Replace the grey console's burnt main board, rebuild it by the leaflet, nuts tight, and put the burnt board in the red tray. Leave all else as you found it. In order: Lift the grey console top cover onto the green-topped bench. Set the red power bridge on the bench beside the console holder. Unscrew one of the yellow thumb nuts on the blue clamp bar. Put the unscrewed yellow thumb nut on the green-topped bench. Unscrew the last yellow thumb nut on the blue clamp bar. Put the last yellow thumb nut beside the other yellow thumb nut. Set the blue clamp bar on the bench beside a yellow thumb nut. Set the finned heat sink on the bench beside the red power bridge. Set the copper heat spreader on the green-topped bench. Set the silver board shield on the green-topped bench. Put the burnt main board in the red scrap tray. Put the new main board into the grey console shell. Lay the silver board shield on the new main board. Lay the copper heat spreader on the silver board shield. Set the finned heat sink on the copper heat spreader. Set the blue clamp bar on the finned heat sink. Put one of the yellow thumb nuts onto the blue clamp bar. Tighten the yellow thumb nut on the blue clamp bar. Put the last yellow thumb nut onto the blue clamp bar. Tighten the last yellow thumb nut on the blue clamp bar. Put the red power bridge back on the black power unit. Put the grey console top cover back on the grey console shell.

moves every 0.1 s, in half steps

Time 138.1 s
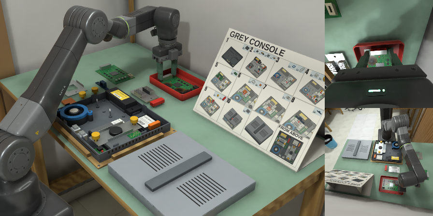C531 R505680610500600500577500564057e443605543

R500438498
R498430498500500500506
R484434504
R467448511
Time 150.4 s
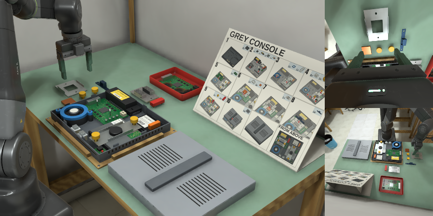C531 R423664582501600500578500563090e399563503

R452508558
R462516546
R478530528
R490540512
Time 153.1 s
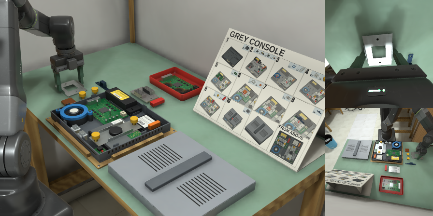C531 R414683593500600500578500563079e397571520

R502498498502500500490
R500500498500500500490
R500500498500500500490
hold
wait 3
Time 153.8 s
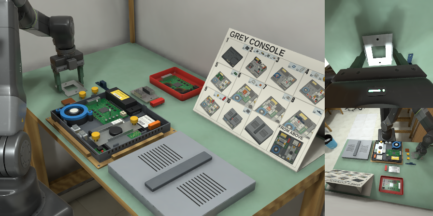C531 R414683593500600500578500563079e397571520

R500478498
R500456498
R501434496
R503424495
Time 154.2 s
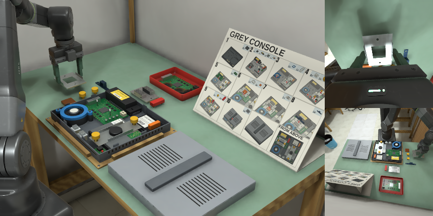C531 R414673593500600500578499563079e397569515

R512432484
R522450470
R539472450
R553490433
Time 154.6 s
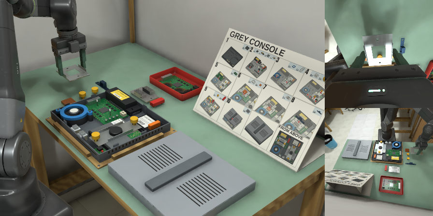C531 R421664585500600500578500563079e398565506

R559496424
R561498422
R563498422
R563500422
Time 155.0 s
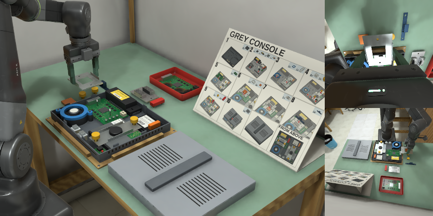C531 R435664568500600501578500563079e401561495

R561500422
R559500422
R554502429
R546508441
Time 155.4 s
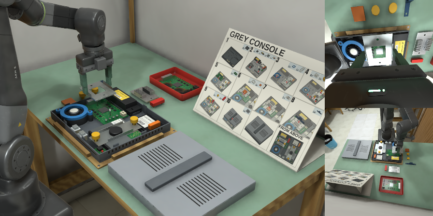C531 R447665552500600501578500563079e403559486

R533522461
R517536479
R507532491
R502520498
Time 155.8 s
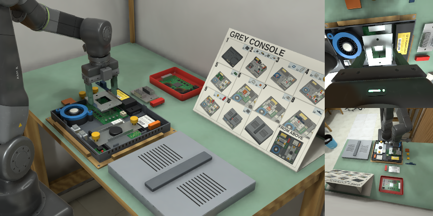C531 R451671548500600500578500563079e405559487

R500510498
hold
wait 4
R500500500
R498504500
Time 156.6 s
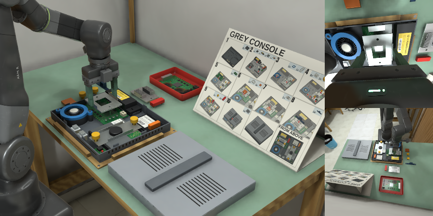C531 R451672548500600500578500563079e405560488

R498506500
R500508498
R500508498
R500508500
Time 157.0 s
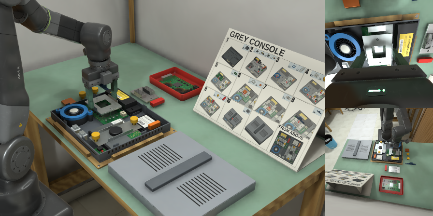C531 R451674548500600500578500563079e406560489

R500508500
R500508498
R500508498
R500508498
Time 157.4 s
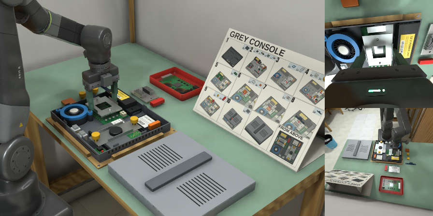C531 R451676548500600500578500563079e406560490

R500508498
R500508500
R500508500
R500510498
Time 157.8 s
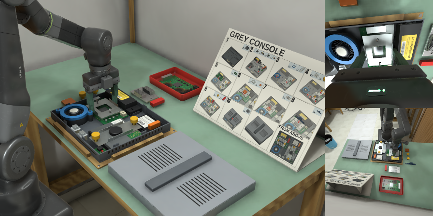C531 R451679548500600500578500563079e407561491

R500508498
R500506500
hold
hold
R500498498500500500500
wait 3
R500500500500500500510
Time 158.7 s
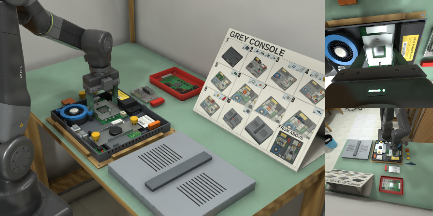C531 R451680548500600500578500563079e407561492

R500500500500500500505
hold
hold
hold
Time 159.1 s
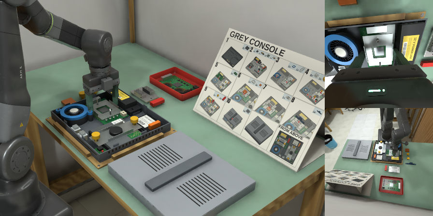C531 R451680548500600500578500563084e407561492

hold
R500492498
R500474498
R498454500
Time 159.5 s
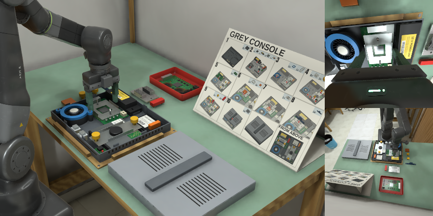C531 R451676548500600500578500563084e407560491

R498440500
R489440506500500500469
R470454515
R447472526
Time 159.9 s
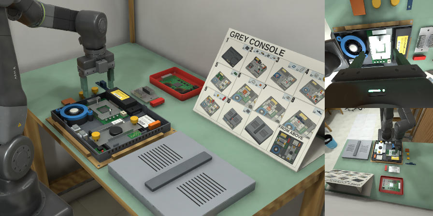C531 R446665550500600500578500563073e403559484

R427488537
R416498547
R412500547
R418502545
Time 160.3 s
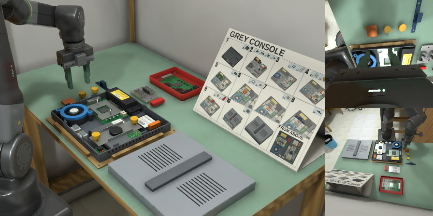C531 R428664560501600499578500563053e399559485

R429510537502500502500
R448524528
R470538517
R487544506
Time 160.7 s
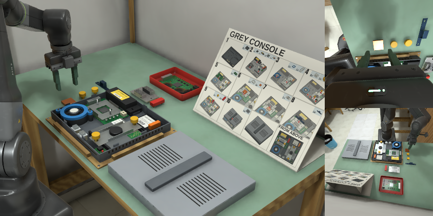C531 R418670566500600500578500563053e397560491

R496534501
R500520498
R502508498
hold
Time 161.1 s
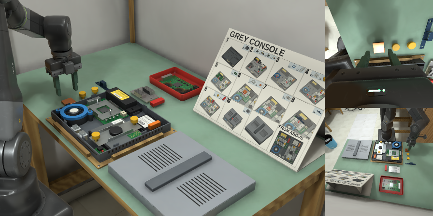C531 R418674566500600500578500563053e397561494

hold
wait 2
R500516498
R500532498
R500538500
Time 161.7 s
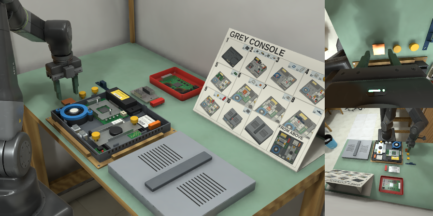C531 R418679566500600500578500563053e397561496

R500536500
R500528498
R500516498
R502508498
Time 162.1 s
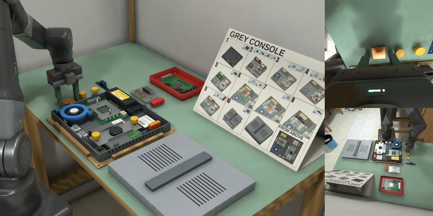C531 R418684566500600500578500563053e398563500

hold
R500498498
R500498498500500500460
R500498498500500500460
R500498500500500500460
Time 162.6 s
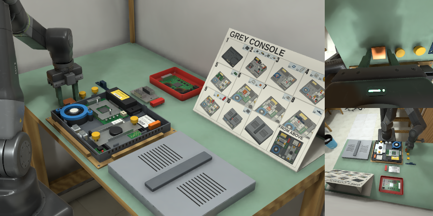C531 R418684566500600500578500563039e398563501

R500498500500500500460
R502500498500500500490
R502500498500500500490
R500500498500500500490
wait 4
R500478498
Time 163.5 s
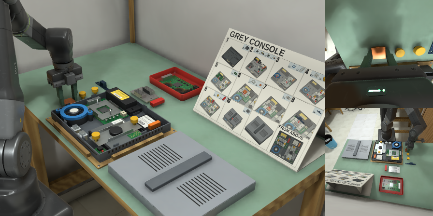C531 R418684566500600500578500563039e398563501

R500454498
R502434500
R504422497
R515430490
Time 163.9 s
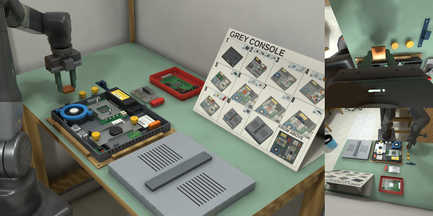C531 R418669565500600500578500563039e397560492

R530448483
R552472472
R573490459
R584498453
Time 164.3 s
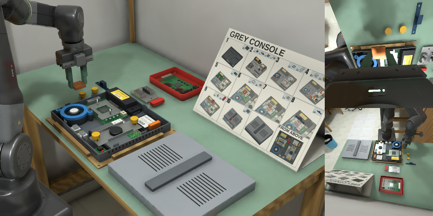C531 R431664558500600500578500563039e399559485

R586498453
R580500456
R571506459
R552524470
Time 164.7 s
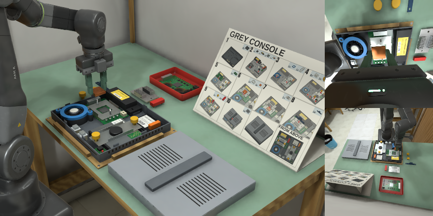C531 R448665549500600500578500563039e402559484

R534542483
R515550492
R504550497
R500538498
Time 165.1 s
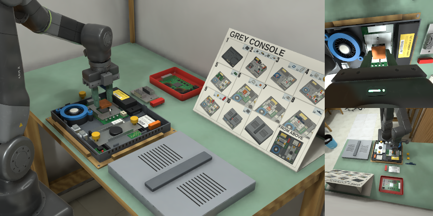C531 R451676548500600500578500563039e406560489

R500522498
R500508498
hold
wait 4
R500500500
